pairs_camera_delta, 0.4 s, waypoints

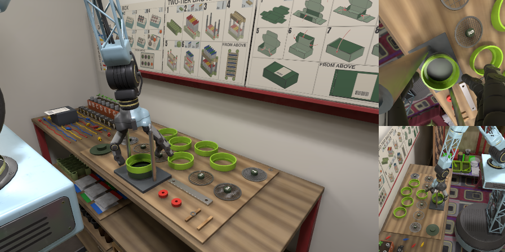R -170 100 828, 10 91 40, 95 -21 24, 101, tips 0 -66 176, 30 104 173, 0 58 178, -30 100 174. Base. Camera 1275, -2 -93 -38

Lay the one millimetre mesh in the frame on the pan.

position x=+0 y=-11 z=-5 rotation rx=-0.1 ry=+0.0 rz=+0.1 grip=+11 thumb thumb_x=+0 thumb_y=-3 thumb_z=+0 index index_x=+0 index_y=+13 index_z=-10 middle middle_x=+0 middle_y=+8 middle_z=+0 ring ring_x=+0 ring_y=+22 ring_z=-16 | base forward=+0 left=+0 turn_left=-0.1
